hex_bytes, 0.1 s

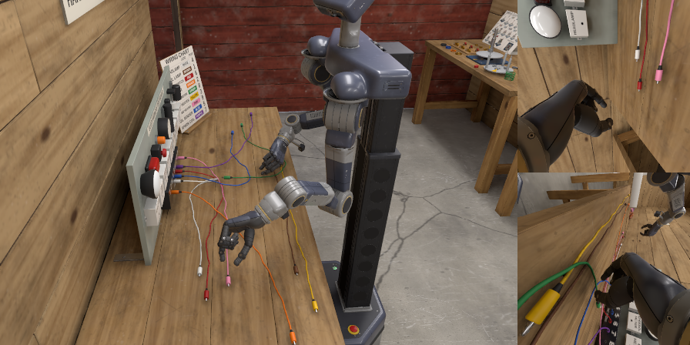R 18 881 1464, -76 64 -13, 17 0 -99, 12, tips 15 27 124, 15 66 125, 7 43 74, -10 40 66, -21 39 59. L -76 762 814, -28 64 -71, 93 0 -37, 13, tips 15 -27 124, 15 -67 125, 7 -44 74, -10 -40 66, -21 -39 60. Base. Camera 1733, 0 52 85, 100 0 0

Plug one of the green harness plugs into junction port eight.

7497FC7D381D800818DF6800800800800800800800800800800800800800800800800800800800800800DB7800800800800800800800800800800800800800800800800800800
